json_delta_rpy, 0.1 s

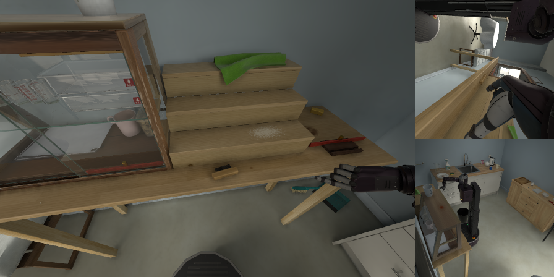R 344 -361 1093, 77 28 -57, -35 94 0, 61, tips 13 -10 103, 13 89 104, 5 37 63, -8 34 55, -18 32 50. Base. Head 0 45. Camera 126 1 1450, 71 0 -70, 0 -100 0

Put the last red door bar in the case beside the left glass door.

{"arm": {"position": {"x": 0.4, "y": 0.1, "z": -0.1}}, "base": {"forward": 20.3, "left": -18.8, "turn_left": -1.7}}
